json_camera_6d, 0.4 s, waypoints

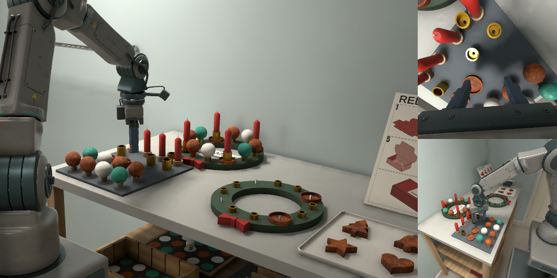R -211 16 1397, -3 96 29, 21 29 -94, 61. Base. Camera 491, 3 -96 -28
{"arm": {"position": [-0.211, 0.016, 1.397], "rotation": [0.978, -0.033, 0.206, 0.206, 0.288, -0.935], "gripper": 0.061}, "base": [0.000, 0.000, 0.000]}

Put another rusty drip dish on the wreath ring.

{"arm": {"position": [-0.251, 0.041, 1.440], "rotation": [0.976, -0.036, 0.214, 0.215, 0.288, -0.933], "gripper": 0.061}, "base": [0.000, 0.000, 0.000]}
